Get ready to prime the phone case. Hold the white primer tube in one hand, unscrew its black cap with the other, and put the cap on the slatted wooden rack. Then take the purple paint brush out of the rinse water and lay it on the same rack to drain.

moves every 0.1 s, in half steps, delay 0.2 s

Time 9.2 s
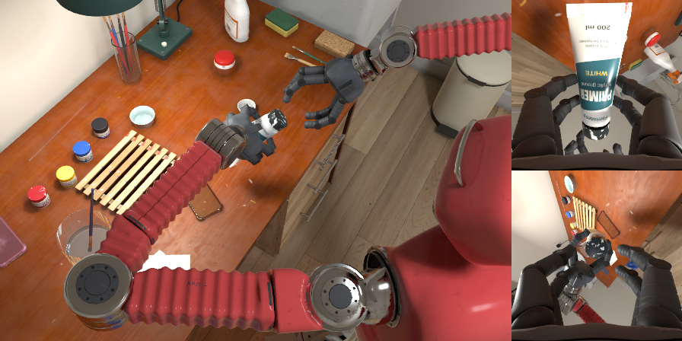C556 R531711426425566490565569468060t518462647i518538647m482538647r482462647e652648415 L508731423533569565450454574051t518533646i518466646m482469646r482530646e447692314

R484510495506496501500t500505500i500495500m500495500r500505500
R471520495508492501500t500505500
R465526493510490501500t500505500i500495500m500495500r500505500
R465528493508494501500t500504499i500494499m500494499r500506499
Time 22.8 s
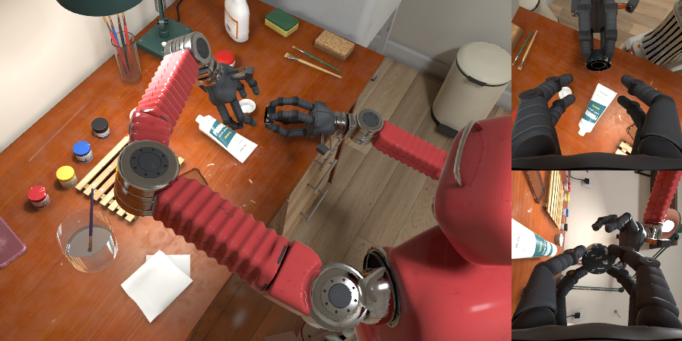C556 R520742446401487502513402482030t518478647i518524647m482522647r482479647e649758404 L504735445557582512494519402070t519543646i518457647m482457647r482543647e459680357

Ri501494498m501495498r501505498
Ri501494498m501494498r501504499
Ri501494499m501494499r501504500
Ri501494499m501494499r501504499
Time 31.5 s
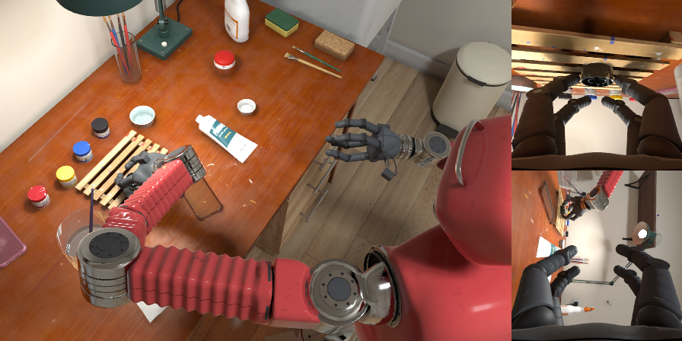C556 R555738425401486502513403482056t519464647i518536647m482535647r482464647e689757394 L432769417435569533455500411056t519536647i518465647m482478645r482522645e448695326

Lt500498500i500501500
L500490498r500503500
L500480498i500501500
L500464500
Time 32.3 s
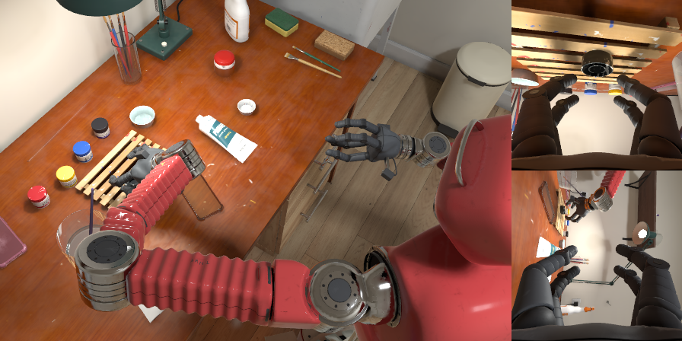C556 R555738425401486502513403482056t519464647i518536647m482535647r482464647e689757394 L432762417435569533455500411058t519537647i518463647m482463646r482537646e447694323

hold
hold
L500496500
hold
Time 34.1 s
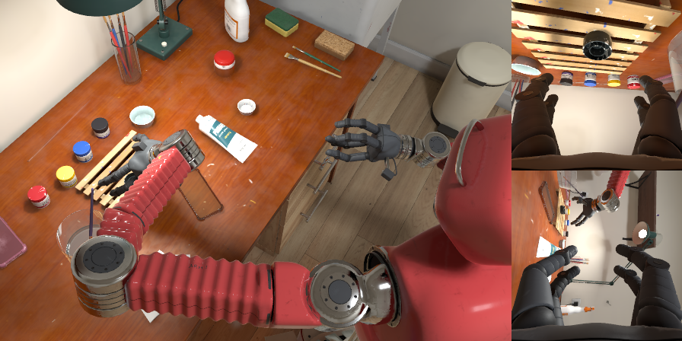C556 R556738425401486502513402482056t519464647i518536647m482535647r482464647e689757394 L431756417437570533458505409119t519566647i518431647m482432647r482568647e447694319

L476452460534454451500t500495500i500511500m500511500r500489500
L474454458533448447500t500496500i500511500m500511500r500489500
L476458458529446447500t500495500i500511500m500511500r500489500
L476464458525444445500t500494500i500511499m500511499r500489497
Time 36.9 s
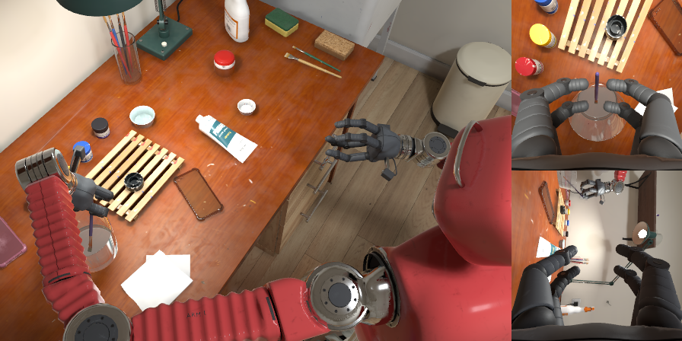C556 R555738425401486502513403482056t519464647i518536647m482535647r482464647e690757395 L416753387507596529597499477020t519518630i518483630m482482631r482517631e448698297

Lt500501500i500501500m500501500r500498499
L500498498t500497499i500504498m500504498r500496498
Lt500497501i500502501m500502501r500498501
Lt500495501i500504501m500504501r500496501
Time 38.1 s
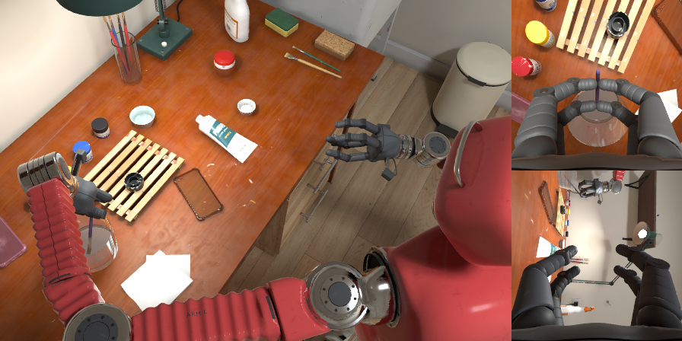C556 R556738425401486502513403482056t519464647i518536647m482535647r482464647e690757394 L416754387507596529597500477000t519509631i518493631m482493631r482506631e448698297

Lt500497498i500505497m500505497r500495497
hold
hold
L502486502
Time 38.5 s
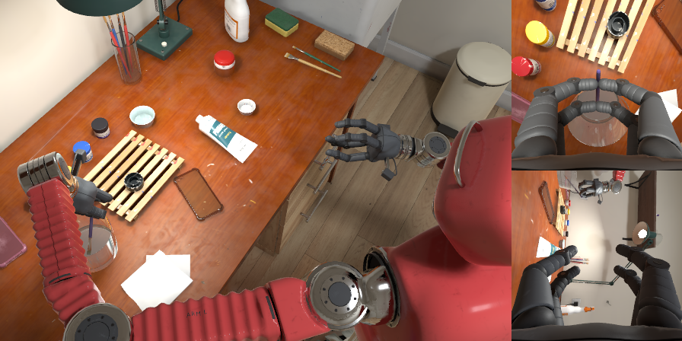C556 R555738425401486502513403482056t519464647i518536647m482535647r482464647e690757394 L416754387507596529597500477000t519509631i518493631m482494630r482505630e448698297

L503472506
L503452512500498502500
L504434518
L508416523500500502500
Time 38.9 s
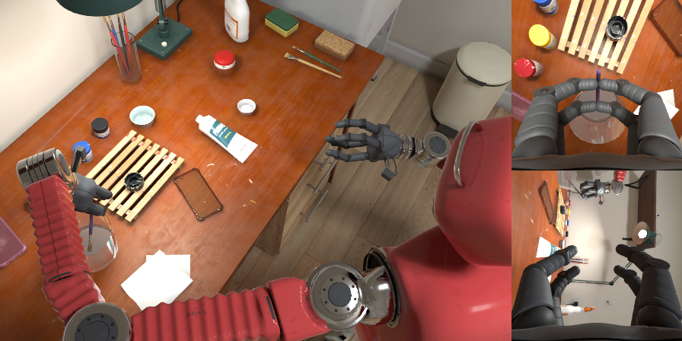C556 R555738425401486502513403482056t519464647i518536647m482535647r482464647e690757394 L416749389507596529598500478000t519509631i518493631m482494630r482506630e448698298

L511410529500502504500
L517418535497510510500
L524438542493520517500
L533466553490534527500
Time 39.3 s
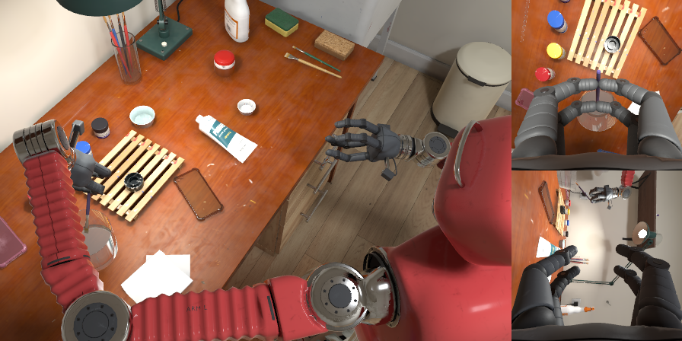C556 R556738425401486502513403482056t519464647i518536647m482535647r482464647e690757394 L418733394504596528597503476000t519509631i518493631m482494630r482506630e447695304

L542492558487546533500
L546512562483552536500e501478560
L548524564479554536500e504478566
L548536564477556534500e507480572
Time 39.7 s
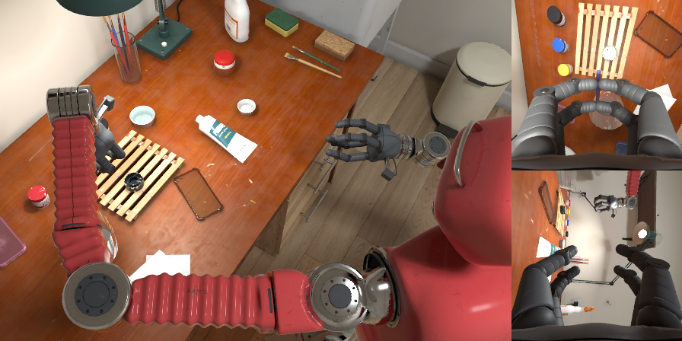C556 R556738425401487502513402482056t519464647i518536647m482535647r482464647e690757394 L426730406490597520583519447000t519509631i518493631m482494630r482506630e447691315

L550550566473558533500m500505497r500495497
L548560566471556531500
L550570564469554531500t500496498
L548580560466552527500t500495497i500506497m500506497r500494497
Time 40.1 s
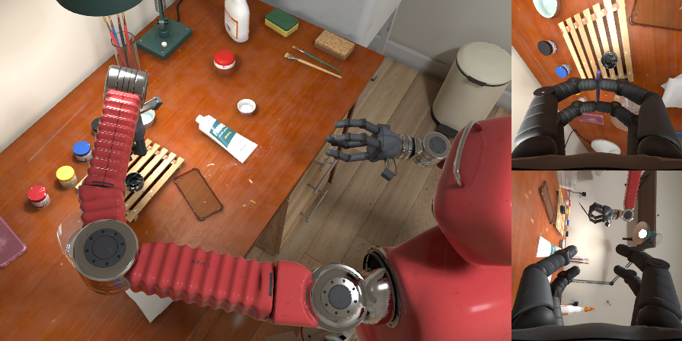C556 R556738425401486502513403482056t519464647i518536647m482535647r482464647e690757395 L436742421471595508546521414000t519509631i518493631m482494630r482506630e449687332

L546586560466550525500t500496498i500505498m500505498r500495498
L537590551472540519500t500496497i500506497m500506497r500494497e534516591
L527586536479530514500t500495497i500507496m500507496r500493496e531520571
L516574521487518509500t500494496i500509495m500508495r500492495e522522546
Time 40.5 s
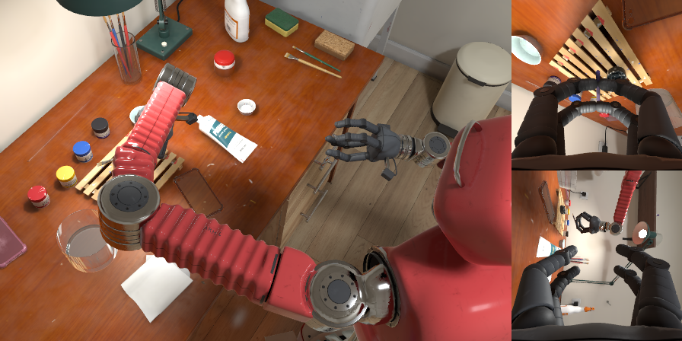C556 R556738425401487502513402482056t519464647i518536647m482535647r482464647e690757395 L444758431458591499516506401000t519509631i518493631m482494630r482505630e455689352

L511564509492510505500i500510494m500509495r500491495
L504544504i500509494m500508495r500492495
L502526498t500496498i500505497m500505498r500495498
L500512498t500497498m500504498r500496498
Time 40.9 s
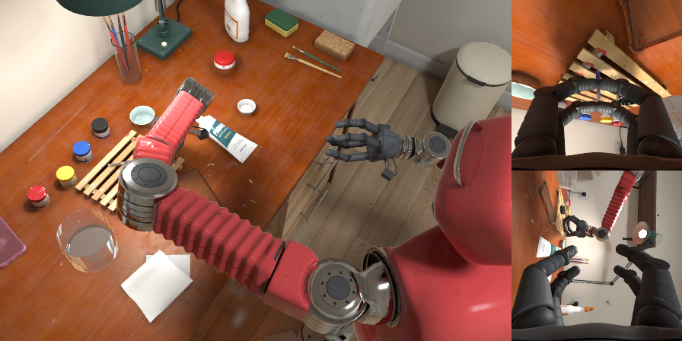C556 R555738425401487502513402482056t519464647i518536647m482535647r482464647e690757395 L446772434454589496507499400000t519509631i518493631m482494630r482505630e459694359

L500506498
hold
hold
hold
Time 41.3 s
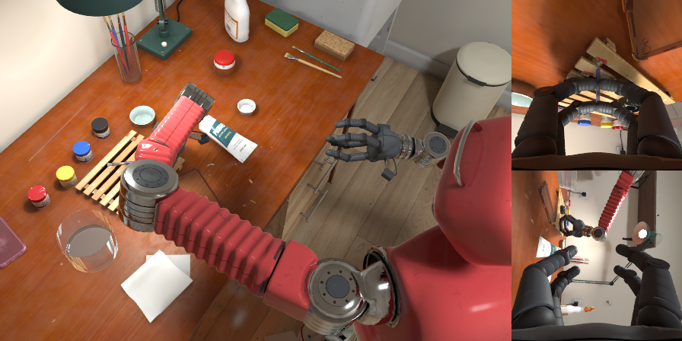C556 R555738425401487502513402482056t519464647i518536647m482535647r482464647e690757395 L446774434454589497507500400000t519509631i518493631m482494630r482506631e459695359

hold
Li500504498m500504498r500497498
Lt500499499i500501499m500501499r500499499
Lt500501500i500499500m500499500r500501500
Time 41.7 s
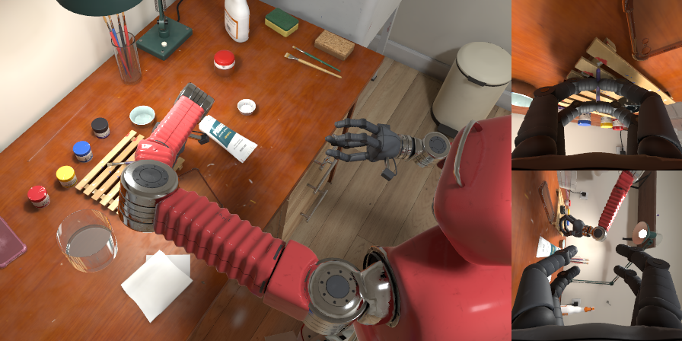C556 R555738425401486502513402482056t519464647i518536647m482535647r482464647e690757395 L446774434454589497507500400000t519509631i518493631m482494630r482506631e459695359

hold
Lt500502500i500498500m500499500r500501500
Lt500504500i500495500m500496500r500505500
Lt500507500i500492500m500493500r500508500
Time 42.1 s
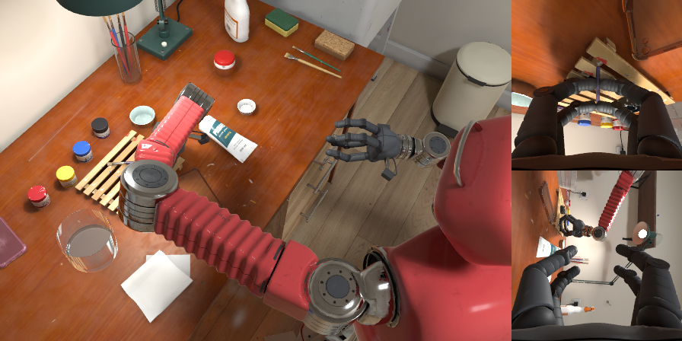C556 R555738425401486502513402482056t519464647i518536647m482535647r482464647e690757395 L446774434454589497507500400002t519510631i518492631m482492631r482507631e459695359

Lt500508500i500490500m500490500r500510500
Lt500505500i500493500
hold
hold
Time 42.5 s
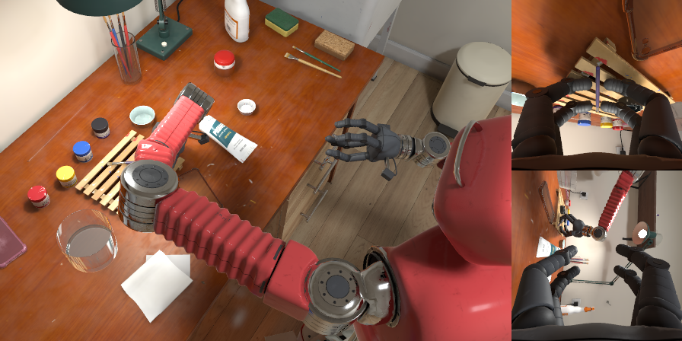C556 R555738425401486502513403482056t519464647i518536647m482535647r482464647e690757395 L446774434454589497507500400019t519518631i518483631m482484631r482516631e459695359

hold
Lr500501500
L500488498t500503500i500496500m500496500r500504500
L502476498t500507500i500492500m500493500r500508500
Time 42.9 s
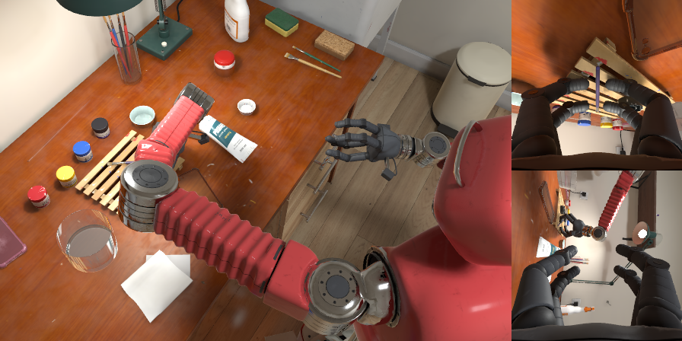C556 R555738425401486502513403482056t519464647i518536647m482535647r482464647e690757395 L446774434454589497507500400020t519518631i518482631m482482631r482518631e459695359

L506456495
L513442491t500499500i500500499m500501500r500500499
L524422482t500501500i500499500m500499500r500501500
L536416473t500504500i500497500m500496500r500504500e489462473
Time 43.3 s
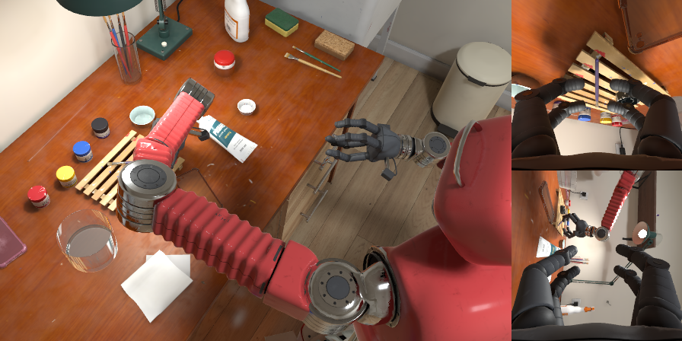C556 R555738425401486502513403482056t519464647i518536647m482535647r482464647e690757395 L447765433454589497507500400031t519523631i518476631m482477631r482524631e458692357

L545416468t500509500i500492500m500491500r500508500e492462477
L545426468500500500500t500508501i500491501m500491501r500509501e492470477
L536446475e493482485
L522466482e499488492
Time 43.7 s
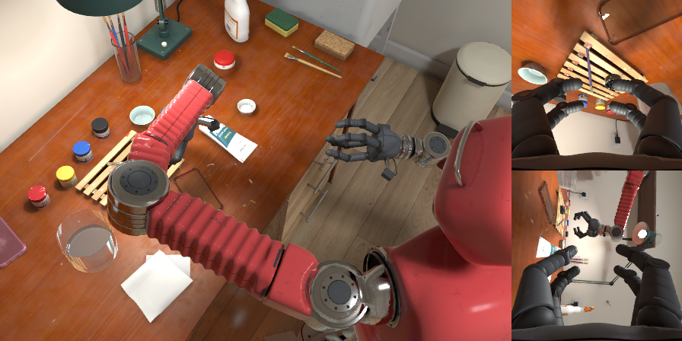C556 R556738425401486502513403482056t519464647i518536647m482535647r482464647e690757394 L455751428454589498506501400044t519530631i518471631m482470631r482530631e456686352

L511482491
hold
hold
hold
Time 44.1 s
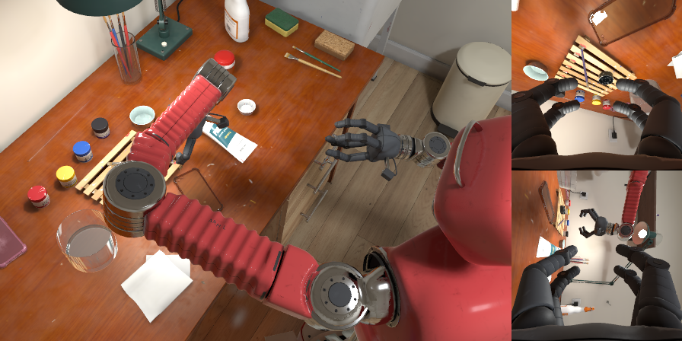C556 R556738425401486502513403482056t519464647i518536647m482535647r482464647e690757395 L458747425454589497506500400049t519533632i518467632m482467632r482533632e456684351

hold
hold
hold
hold
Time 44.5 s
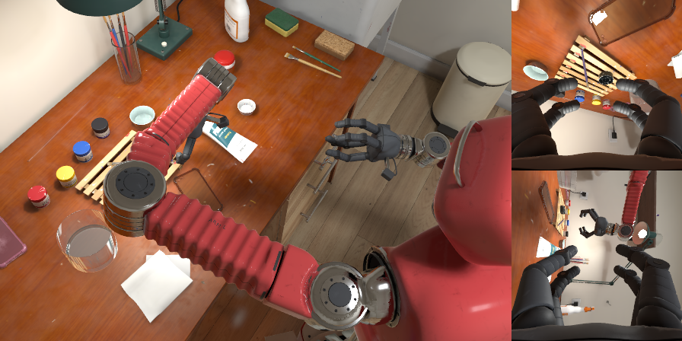C556 R555738425401486502513403482056t519464647i518536647m482535647r482464647e690757395 L458747426454589497506500400049t519533632i518467632m482467632r482533632e456684351

hold
hold
hold
hold
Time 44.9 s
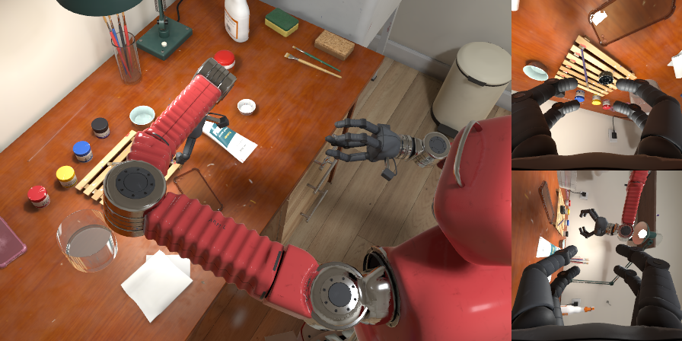C556 R556738425401486502513403482056t519464647i518536647m482535647r482464647e690757395 L458747426454589497506500400049t519533632i518467632m482467632r482533632e456684351

hold
hold
hold
hold
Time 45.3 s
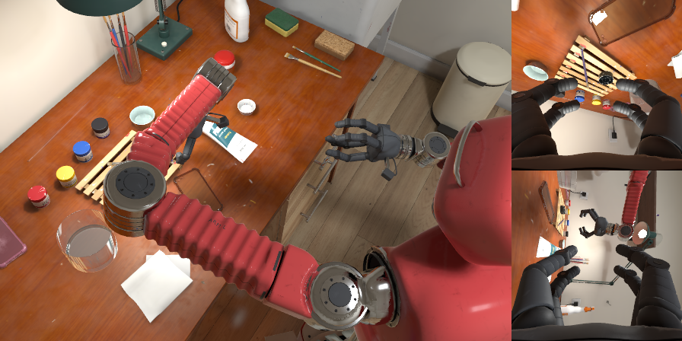C556 R556738425401486502513403482056t519464647i518536647m482535647r482464647e690757395 L458747426454589497506500400049t519533632i518467632m482467632r482533632e456684351

hold
hold
hold
hold
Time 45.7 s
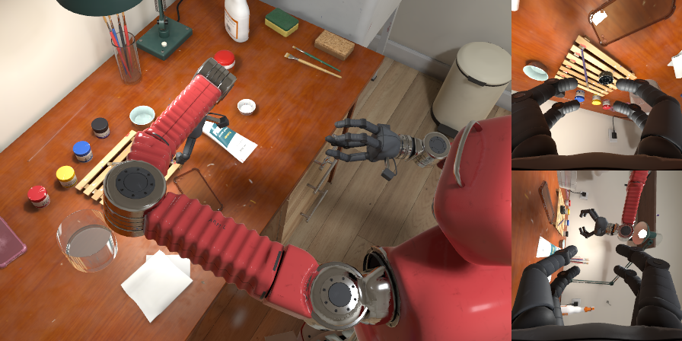C556 R556738425401486502513403482056t519464647i518536647m482535647r482464647e690757395 L458747426454589497506500400049t519533632i518467632m482467632r482533632e456684351

done
